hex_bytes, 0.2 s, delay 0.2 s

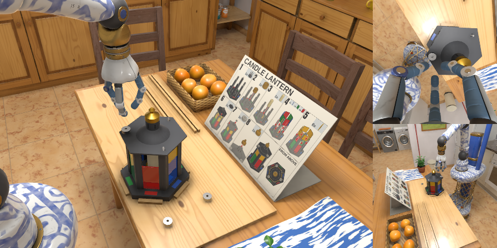R -148 486 699, 3 100 0, 86 -3 -52, 28, tips 0 -22 147, 19 11 147, -19 11 146. Base. Camera 763, 2 61 79, 100 -3 0

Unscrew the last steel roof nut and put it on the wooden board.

7FB7F68F37FF80280CCC2800800800800800800800800800800800800
